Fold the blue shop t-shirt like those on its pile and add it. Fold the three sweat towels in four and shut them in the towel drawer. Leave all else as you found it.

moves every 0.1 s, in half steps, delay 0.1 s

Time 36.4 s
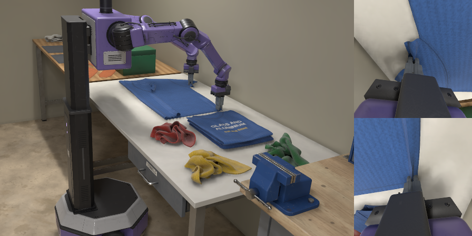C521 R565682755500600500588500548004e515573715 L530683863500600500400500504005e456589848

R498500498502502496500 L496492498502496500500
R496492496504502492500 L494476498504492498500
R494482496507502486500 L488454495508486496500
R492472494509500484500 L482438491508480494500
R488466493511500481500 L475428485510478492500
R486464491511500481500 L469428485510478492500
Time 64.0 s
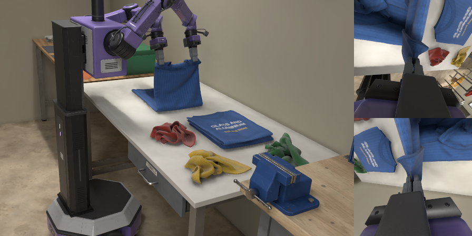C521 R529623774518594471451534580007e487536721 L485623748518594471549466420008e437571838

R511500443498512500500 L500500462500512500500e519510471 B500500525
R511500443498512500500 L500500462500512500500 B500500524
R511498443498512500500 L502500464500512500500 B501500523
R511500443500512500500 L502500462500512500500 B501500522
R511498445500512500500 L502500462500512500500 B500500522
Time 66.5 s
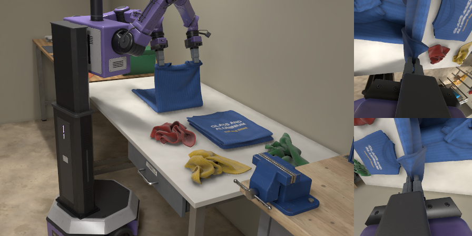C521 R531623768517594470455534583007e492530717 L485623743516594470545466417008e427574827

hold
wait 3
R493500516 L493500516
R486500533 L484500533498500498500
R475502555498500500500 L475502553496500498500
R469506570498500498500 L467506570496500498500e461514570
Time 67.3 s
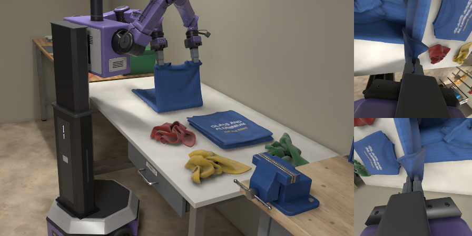C521 R529623770516594470455534583007e492530721 L484623745516594470545466418008e425574832

R466508576498500498500 L464510576496500498500e456522574
R466512576498500498500 L464514576496500498500
R466514574 L463516572496500498500
R467516572498500500500 L465518570496500498500
R467518570 L463518568496500498500e443530563
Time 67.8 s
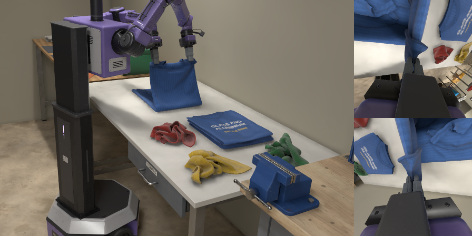C521 R522625785517593468456536582007e489533735 L477625761518592467544462419008e414578847

R465520568498500498500 L465520568494502496500
R465524566498500498500 L465524566494500496500
R465528564498500498500 L467530564492500496500
R467536562498500498500 L467536562492500496500
R469542560498500498500 L467542560492500496500e430550543
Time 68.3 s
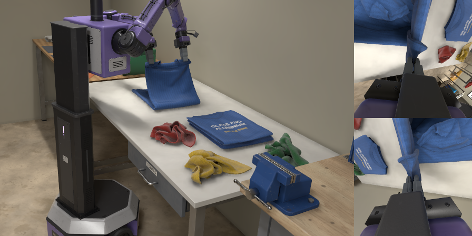C521 R515630799518592466456538581007e486538749 L470630774521590462543457421008e401585859

R469548558 L469548558492500496500e426556540
R469552558498500498500 L469552558492500496500e426556534
R469554558498500498500 L469556556492500496500e425552528
R471556555498500498500 L471556553492500496500e423550524
R473558553498500498500 L470558551492500496500
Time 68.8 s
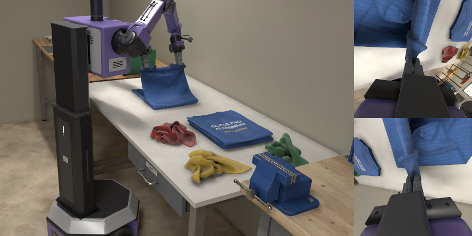C521 R509641811519591464457541580007e484548762 L463641787524587457542451424008e385597865

R474558549498500498500 L472558549492500494500
R474558547496498498500 L474560549490500494500
R474560545496498498500e500574542 L474560547490500494500
R474562545496498496500e510584538 L474562545488500495500
R476564543496500496500e510590534 L476564543488500493500
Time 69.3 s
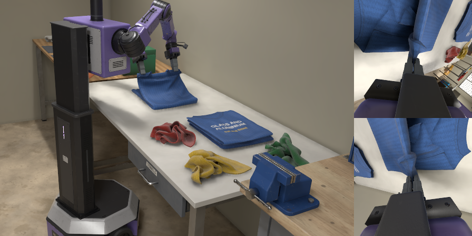C521 R503653821520590461457544579007e482563772 L457653797527583450539444427008e369605867

R480566541e506594534 L478566541488500493500
R482568539496500498500e499600528 L480566537488500493500
R482568535496500496500e491602526 L482568535486500493500
R483568531e481600525 L483568531484500493500
R487558525e479584519 L485560525486500493500
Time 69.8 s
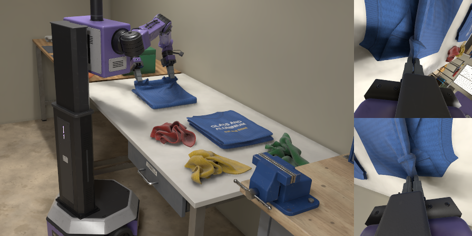C521 R499667830522588458458547577007e482584778 L453667805531576443536435433007e358613865

R491546516e479566511 L489544519488500495500e478522491
R494526508500500498500e486540507 L494526510e484516493
R498512502 L498512504498500498500
R500504500
hold
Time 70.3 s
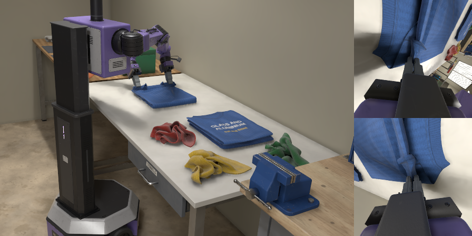C521 R497674833523587457459548577007e479592779 L451674808533571438534429438007e354616864

hold
hold
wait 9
R504496494500500500510 L504494494500500500509
R505492488500500500525 L506488490500500500526
R509488486502500502500 L505482488504500502500
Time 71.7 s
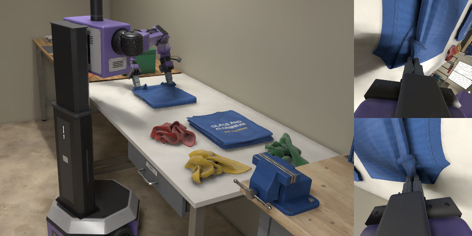C521 R497674832523588458459548577030e480591779 L452674808533571438534430438024e355616864

R505488488506500504503 L504482494510500506500
R498490500510500508500 L496484508518500509500
R491494516516500509500 L487490527527500515505
R483496531519498511500 L480494539533500516500
R480498537521498511505 L476496547535500518503e510468510
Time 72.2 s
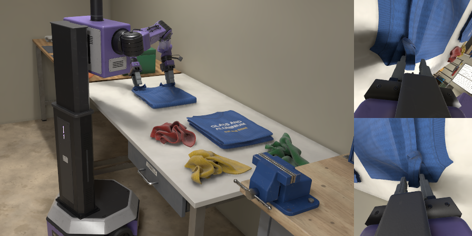C521 R498672832520591463457542580035e484585777 L451671809529579446538439430038e357611866

R482498535521500511500 L480498539535500518500e516472509
R485498531523500513504 L483500529535500520503e530480507
R489496525523500513500 L489500517535500520500e542476508
R489496519525500513503 L492500510535500518503e550476506
R491496516525500513500 L496500508535500518500e560474503
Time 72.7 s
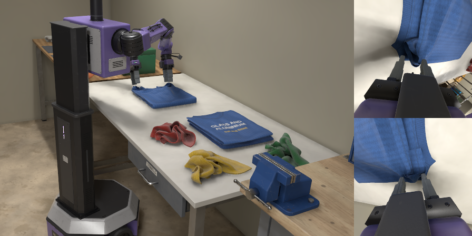C521 R494672839512597478454525585047e487581775 L447671815517593468544464418047e363606867

R491496514525500513504 L496500506535500518504e564474501
R493498512523500513500 L496500506535500518500
R493496512523500513500 L494500506535500518500
R494498508519500511500 L496500504529500515500
R498498506514500507500 L496498504523500511500
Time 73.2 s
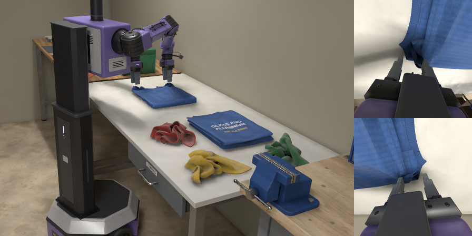C521 R492671841504600493452508588051e493577771 L446671817506599490547488413051e374602867

R498498502508500506500 L498498502512500507500
hold
L500500500502500502500
hold
hold
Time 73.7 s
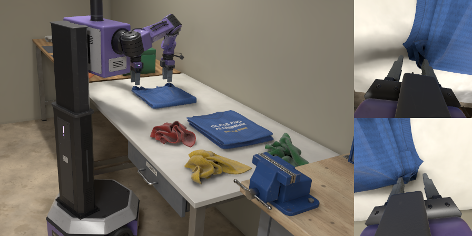C521 R492671842500600499452500588051e495576768 L446671817500600500548499412051e380599867

hold
R502500498 L500498498
R506496490 L501496488
R511494479 L505494476e518502495
R516492467502500498500 L508494464e526506493
R520492461 L512494455
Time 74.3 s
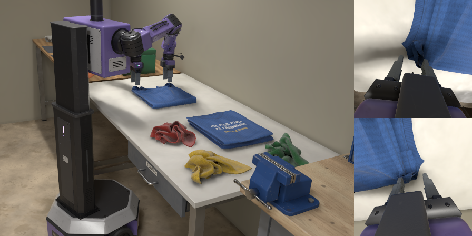C521 R493670840500600499452500588051e497574766 L446670815500600500548500412051e383599866

R522494459 L514494455
R520500461 L514498457
R518514463 L516512463
R517526469 L515526469
R511536481 L509538482e517528489
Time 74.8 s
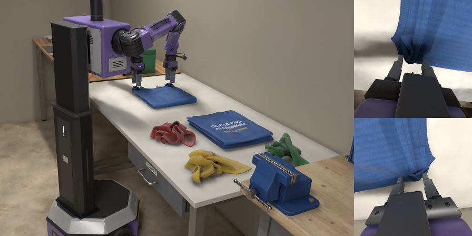C521 R497670832501600500452500588051e501570761 L449670806500600500548500412051e391599863

R502540498 L500540496
R491534516 L491534516
R481526531 L483526531
R478516539 L478516539
R476510543 L476510541e455506514
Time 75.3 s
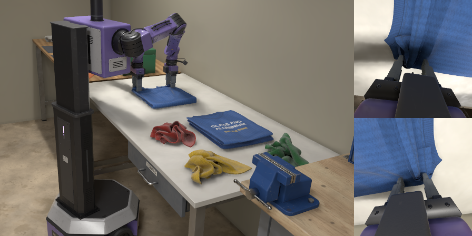C521 R497677834500600500452500588051e500576765 L449677808500600500548500412051e388603864

R476506545 L476506545
R476502545 L476504547
R474502547 L474502549
R472500549 L472500549
R472500551 L472500551e446496511
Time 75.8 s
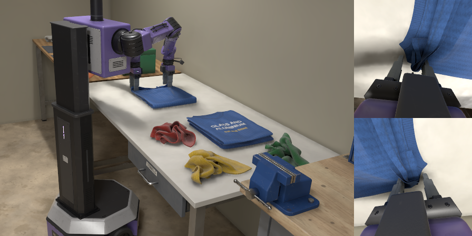C521 R492678843500600500452500588051e493582771 L444678817500600500548499412051e377603867

R472498551 L472500549e448496509
R480496539 L478496539e458496506
R487490527 L485490525e474494503
R496474510 L496474508e490488502
R502462496 L504462496e502482502
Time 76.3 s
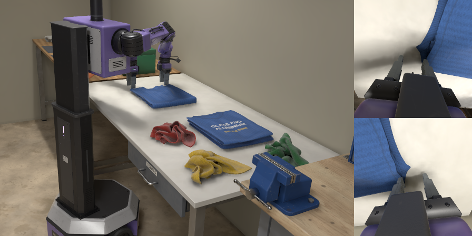C521 R487677851500600500452500588051e487586775 L439678825500600500548499412051e369601868

R507464486 L509464486
R513476475 L511476477
R518488467 L516488467
R522494459e539472468 L522494459
R522496459e535474470 L522496459
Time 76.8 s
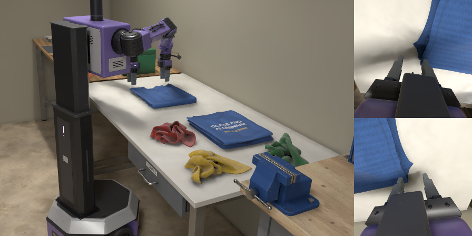C521 R489672848501600500452500588051e492579771 L441672822500600500548500412051e374599868

R516498463 L518498463
R511498475 L511498477
hold
L502500498
R500500500
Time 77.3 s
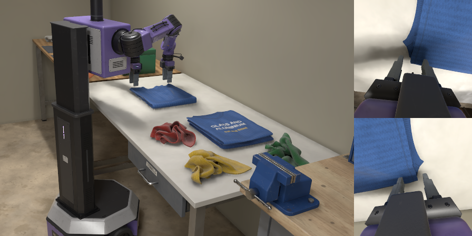C521 R492672842500600500452500588051e496576768 L444672816500600500548500412051e379599867

hold
hold
R506502492 L508500490
R511502481 L517502481e526506493
R517508473 L525506473e537510488
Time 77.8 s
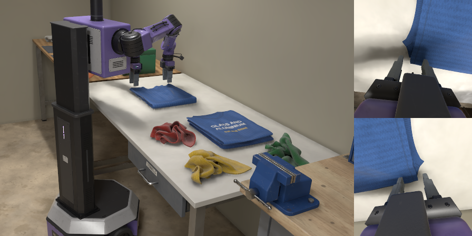C521 R492672841500600500452500588051e496576768 L445672815500600500548500412051e381599866

R521512469500502502500 L529512469502500500500e541514486
R519522473 L525520473
R515526479 L519528479
R509530488 L509530488
R504528494 L506528494
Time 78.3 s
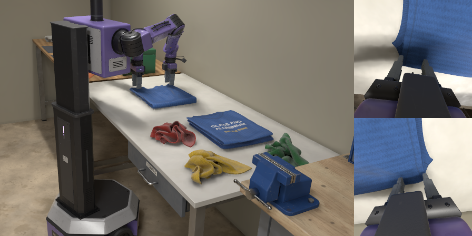C521 R496675836500600500453500588051e500576765 L450675810500600501548501412051e388602864

L502518496
R500508498
hold
hold
R500500500
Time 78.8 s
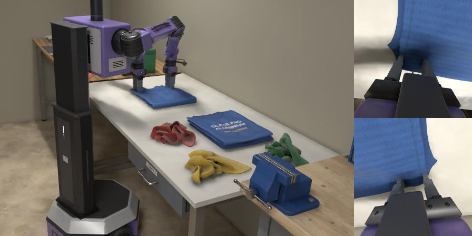C521 R497678835500600500453500588051e500577765 L450678809500600501548500412051e389603863

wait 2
R500502500 L500502500
R500506500 L500504500
R500508500 L500506500
R500510500 L500508500
R500510500 L500508500
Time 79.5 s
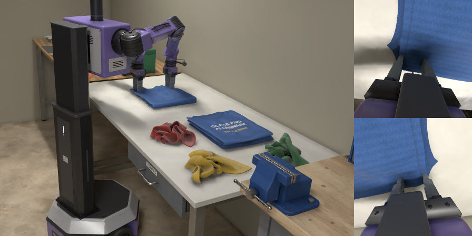C521 R497679836500600500453500588051e500578765 L450679809500600501548500412051e389604863

R500510500 L500508500
R500510500 L500508500
R500510500 L500508500
R500510500
hold
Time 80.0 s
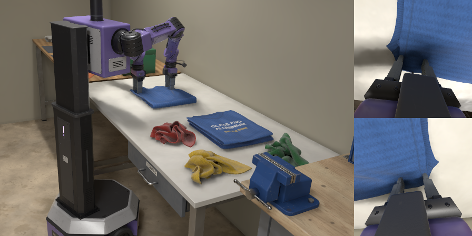C521 R496681836500600500453500588051e499579766 L450680809500600501547500412051e389604863

L500504500
L500506500
R500508500
L500506500
L500506500
R500508500500500500496 L500506500500500502497
R502508498
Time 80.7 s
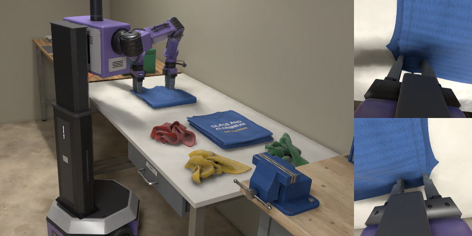C521 R496681836500600500453500588051e499579766 L450681809500600501547501412049e389604863

R502508498500500502495 L502506498500500500494
R502508496
R502508496500500502494 L504508496498500500495
R504508496 L504506496
R504508496500500500495 L504506496500500500494
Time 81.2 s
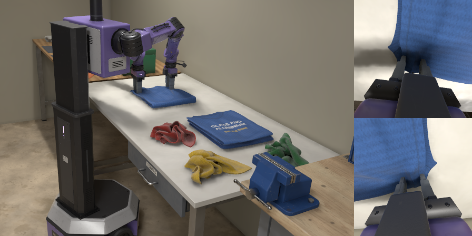C521 R497681835500600500453500588038e500579766 L450681809500600501547500412039e390604863

R504508494 L504506496500500500500
R504510494500500500494 L504508496500500500495
R504508494 L504506496
R504508496500500500494 L504506496500500500494
R504510494 L504508496
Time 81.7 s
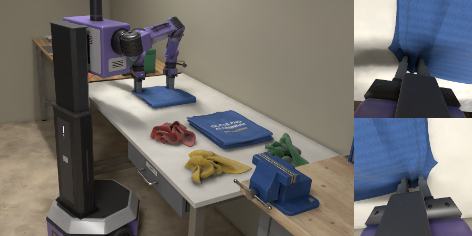C521 R497681834500600500453500588025e500578765 L451681808500600501547501412025e391604862

R504510494500500502493 L504508496500500500493
R506510494 L504506496
R506510494500500500493 L502506496498500502493
R506510492 L504508494
R506510492498500500492 L504508494498500502494
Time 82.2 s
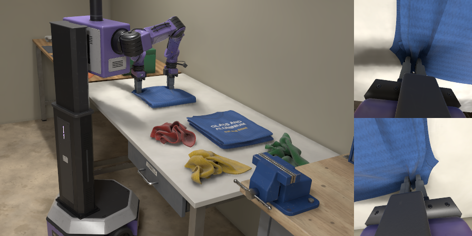C521 R498681834500600501453499588017e501578764 L451681807500600501547501412016e392604862

R506510492 L504506494
R506510492498500500495 L504506494500500500493
L504508494
R506508492500500500495 L504508494500500500495
R504510494500500500495 L502508494498500500495
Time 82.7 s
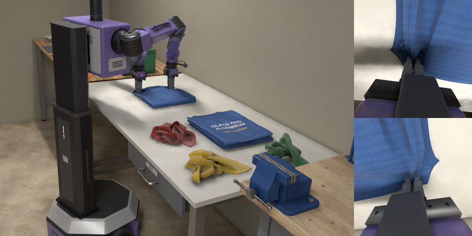C521 R498681833500600500453500588010e501577764 L452681806500600501547501412010e393604861

R506510492 L502506494498500500495
hold
L502508496
L502508498
hold
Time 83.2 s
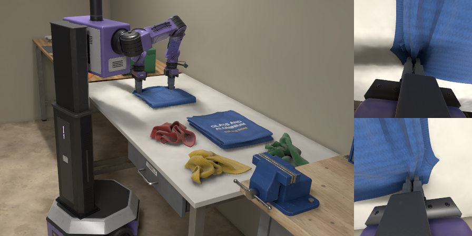C521 R498681832500600501453499588008e502577763 L452681805500600501547500412010e394604861

R504508498
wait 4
R502502498498498500500 L502500498
R502492496 L502490498
R504482496 L502480498
R504470496498500500500 L502470496498500502500
R502464496 L502464496
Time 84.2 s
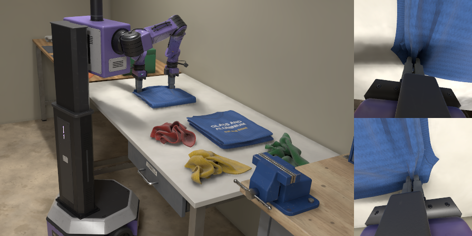C521 R499678831500600500452500588008e502575762 L452678805500600500547500412009e394602861

R500460498 L502462496e502482502
R500466498 L502468498
R502476500 L500476498
R502486498 L500484500
hold
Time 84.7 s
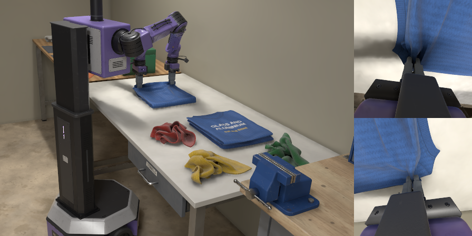C521 R499672831500600499452500588008e502571761 L453672805500600500547500412009e394599862

hold
R498500500
hold
hold
R500500500
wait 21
R500492498 L500492498
R502482496 L502484496502500502500
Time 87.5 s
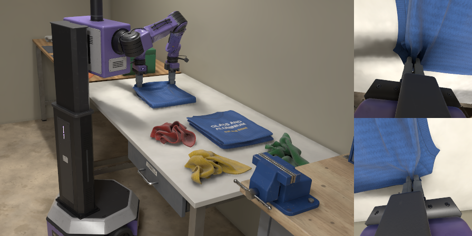C521 R499672831500600499452500588008e502571761 L453671805499600500547500412009e394598862

R504472494502500502500 L504472494
R504464492504500502500 L504466494504500502500
R506460492504500502500 L504460492504500502500e516474493
R504458492504500502500 L504460492504500502500e512474495
R504458492504500502500 L504460492504500502500e514472495
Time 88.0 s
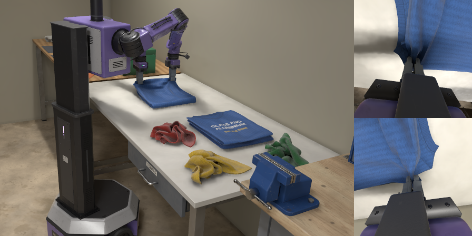C521 R500665829499600502452498588008e504566757 L453665803498600502548503412009e397593861

R504458492504500504500e507480484 L504458494504500502500e514470493
R504460490504500504500e511478471 L504460492504500504500e516470491
R506458490504500504500e513480469 L504460492504500504500e514470491
R506464492504500502500 L504466494504500502500e510472494
R504474494 L502474496504500502500e510480494
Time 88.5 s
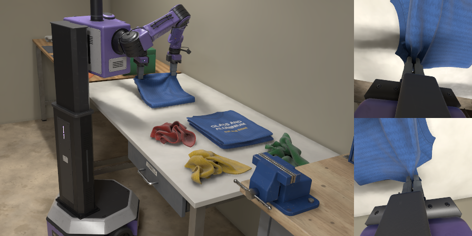C521 R501656827497600505452494588008e506561751 L454656802497600505547506412009e399587859

R500486498502500500500 Le506488496
R500492500
R500498500 L500498500
hold
hold
hold
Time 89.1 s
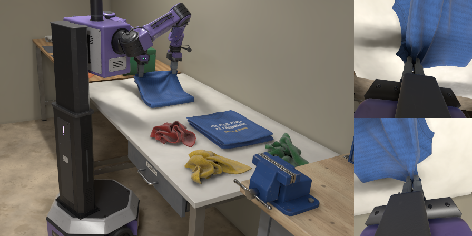C521 R501654827497600506452494588008e506560750 L454654801496600506547507412009e400586859

hold
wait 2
R502486496504500502500 L502486496502500500500
R504470492506500504500 L504470490506500502500
R505450486510500506500 L507450482510500504500
R507438482512500507500 L509438478512500507500e534442466
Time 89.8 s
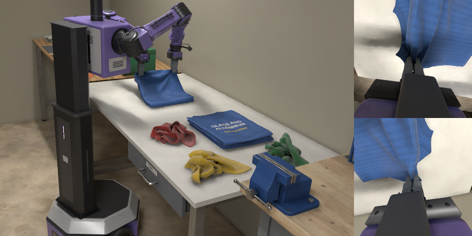C521 R502651826495600508452490587008e507558746 L455651801496600508547509412009e402581857

R509430480512500507500 L509430478514500507500e532440464
R509428482512500507500 L509426482514500507500
R507426484512500507500 L507424484514500507500
R507424486514502507500 L505424488514500507500
R507422486516502509500 L504424492514500507500e512434459
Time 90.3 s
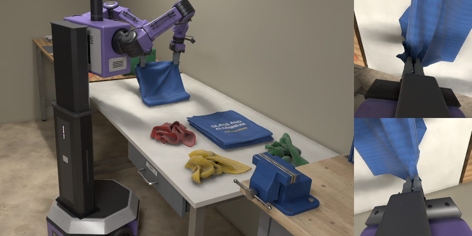C521 R504636822490598518453480586008e510552734 L457636797491598518546520414009e408568849

R507422486516504509500 L502422496516502509500e506436460
R507418488516504509500 L502418500518504509500e502436458
R508416492516506509500 L502414502518506509500e500432452
R510414494518506509500 L502414504518506509500e496432450
R510418494518508509500 L502418504518508509500e494436450
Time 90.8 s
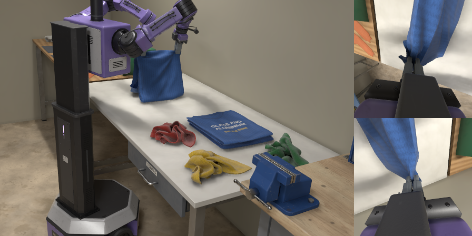C521 R505619820485594530458466584007e512549721 L457619797486594530543533416008e408554840

R510428494518508509500 L504428506518508509500e496446452
R510440496518510509500 L506440508518512509500
R512452499516516507500 L507450516518516507500
R512458501516524505500 L507458524516524505500
R514464503514530503500 L506462536516528503500
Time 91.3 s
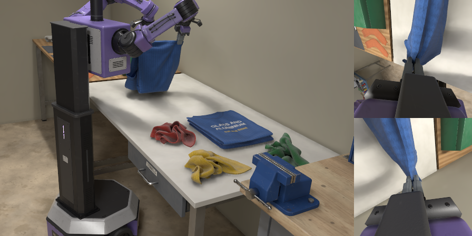C521 R508606819483589543468454583007e512549712 L459606799484589543532546417008e407545832

R514466503514532501500 L504466546514530501500
R516468503514532501500 L503468556516530501500e477504529
R516470503514530501500 L503472564516532501500
R516474503514530501500 L503474570516532503500
R516476505514530503500 L503476572514532503500
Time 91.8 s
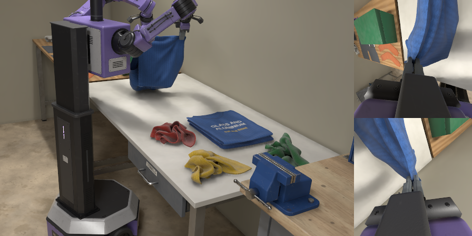C521 R511600820493583555487445582007e509545706 L460600810494583555513555418008e402546838

R514480503514532501500 L504478574514530503500e462506538
R512480503514532501500 L504482574514530501500e460504536
R510484504512532501500e479478487 L505484570516530501500e460506536
R508486502512532501500e476476491 L507486566514532501500e466520542
R506490502510532500500e468468498 L509488562512532501500
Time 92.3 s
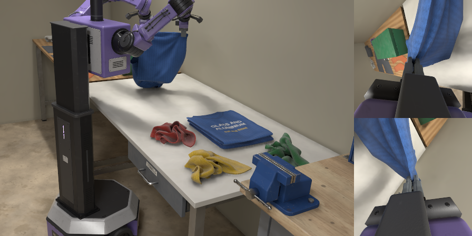C521 R514596821506578563506437577007e505541703 L461596825506578563494563423008e395548846

R506492502508532500500e456458504 L513492559508532500500e466544552
R502492502506534498500e447450513 L513492557506532498500e464546552
R498492502506534498500e439448519 L515494555506534498500
R496492500504534498500e431446523 L515494555506534498500
R496494500504534498500e425450528 L517494555506534498500
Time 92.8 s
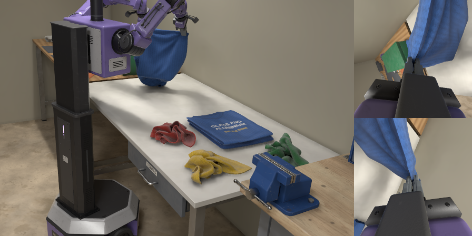C521 R514594821522574563523433571007e494531705 L463594837522575563477567429008e388559857

R496494500504534498500e429456527 L517494555506534498500
R494496500506534496500e435464527 L519494557506534498500
R490496500506534496500 L519494557506534498500
R488496501506534498500e449476526 L519496557508534498500
R484494501506534498500e463484524 L519496555508534496500
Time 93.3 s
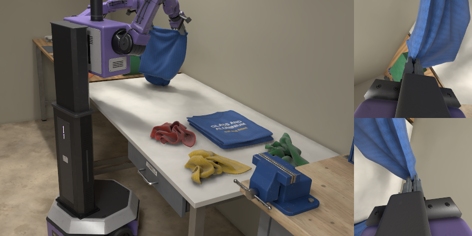C521 R513594821538571559538430561007e480523711 L467593849538572558462569439008e382576865

R484496501504532498500e477492521 L519496553506532496500
R486498501504528498500e479492521 L518498545506526498500
R488498501504522500500e483494517 L514498535504520498500
R492498498502514500500 L509498522504512500500
hold
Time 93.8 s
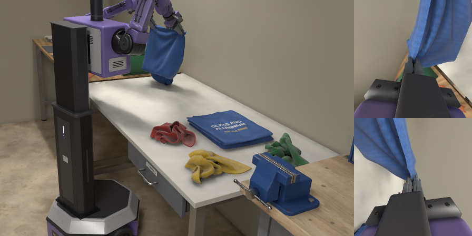C521 R510593822549569553548428551007e476522715 L471593858549570553453572449008e377588868

R500500498
hold
L500500498
hold
L498500500500502498500
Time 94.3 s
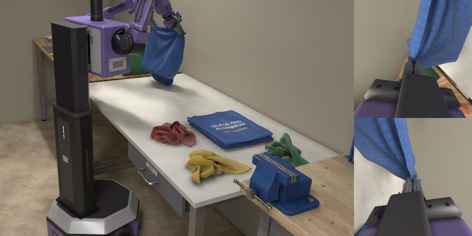C521 R510593821550570552548428550007e476522716 L471593858549569553452572449008e377588868

hold
hold
hold
hold
hold
